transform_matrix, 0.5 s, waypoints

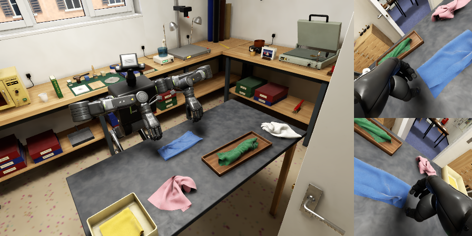R 455 -71 112, -1 5 -100, 99 -12 -1, 36, tips 15 22 124, 21 72 125, 4 73 125, -13 73 122, -27 75 109. L 465 177 110, -3 -5 -100, -99 11 2, 24, tips 15 -27 125, 21 -66 125, 4 -67 125, -13 -67 122, -27 -69 109. Base. Camera 1313 -498 823, -70 47 -54, 59 80 -8
right matrix: 0.120 0.993 -0.007 0.455 0.992 -0.120 0.050 -0.071 0.049 -0.013 -0.999 0.112; gripper: 0.036; thumb: 0.015 0.022 0.124; index: 0.021 0.072 0.125; middle: 0.004 0.073 0.125; ring: -0.013 0.073 0.122; little: -0.027 0.075 0.109
left matrix: -0.108 -0.994 -0.025 0.465 -0.993 0.110 -0.053 0.177 0.055 0.019 -0.998 0.110; gripper: 0.024; thumb: 0.015 -0.027 0.125; index: 0.021 -0.066 0.125; middle: 0.004 -0.067 0.125; ring: -0.013 -0.067 0.122; little: -0.027 -0.069 0.109
base: 0.000 0.000 0.000

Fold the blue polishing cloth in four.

right matrix: 0.013 0.997 -0.082 0.543 0.999 -0.010 0.036 -0.083 0.035 -0.082 -0.996 0.052; thumb: 0.015 0.021 0.124
left matrix: 0.005 -0.991 -0.131 0.549 -0.999 0.000 -0.037 0.165 0.037 0.131 -0.991 0.050; middle: 0.004 -0.066 0.125; little: -0.028 -0.069 0.109
